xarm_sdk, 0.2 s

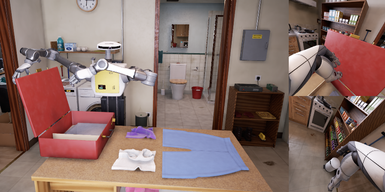R 378 -600 352, 0 0 -100, 87 -50 0, 104, tips 9 -10 133, 25 112 135, 7 113 135, -11 113 131. L 578 -112 405, -35 -63 -69, -83 55 -7, 23, tips 15 -32 134, 25 -70 136, 7 -70 135, -11 -70 131. Base. Camera 2043 484 729, -96 -8 -27, -8 100 1
right.set_servo_cartesian([378.1, -599.9, 352.2, -179.9, 0.0, 59.9])
right.set_gripper_position(850)
right.move_thumb(8.8, -10.0, 133.1)
right.move_index(24.9, 112.2, 134.9)
right.move_middle(6.5, 112.7, 135.3)
right.move_ring(-11.4, 113.1, 131.3)
left.set_servo_cartesian([578.5, -112.4, 404.8, -174.1, -45.9, -127.5])
left.set_gripper_position(185)
left.move_thumb(15.4, -31.5, 134.3)
left.move_index(24.6, -70.1, 135.8)
left.move_middle(6.9, -70.3, 135.3)
left.move_ring(-11.3, -70.4, 131.5)
base.move(0.0, 0.0, 0.0)

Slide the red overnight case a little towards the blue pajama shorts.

right.set_servo_cartesian([378.1, -600.0, 352.1, -179.9, 0.0, 60.0])
left.set_servo_cartesian([582.6, -92.3, 397.2, -176.9, -40.4, -131.1])
left.set_gripper_position(217)
left.move_thumb(15.5, -30.0, 134.3)
left.move_index(24.6, -71.2, 135.8)
left.move_middle(6.9, -71.5, 135.3)
left.move_ring(-11.3, -71.8, 131.4)
base.move(-0.1, 0.1, 0.0)
